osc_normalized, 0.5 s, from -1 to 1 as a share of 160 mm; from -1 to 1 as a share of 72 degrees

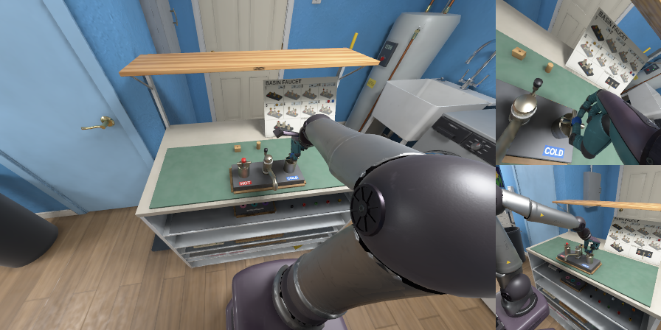R 490 -105 120, 0 0 -100, 98 -22 0, 5, tips 19 33 106, 18 60 109, 7 45 63, -10 43 56, -22 42 51. Base. Head -7 46. Camera 22 142 580, 69 -9 -72, -13 -99 0

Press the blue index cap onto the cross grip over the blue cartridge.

[-0.002, 0.001, 0.001, 0.000, 0.000, 0.000, 0.78, 0.001, -0.115, 0.055, -0.031, 0.134, 0.068, 0.000, 0.000, 0.000, 0.000, 0.000, 0.000, 0.000, 0.000, 0.000, 0.000, 0.000, 0.000, 0.000, 0.000]
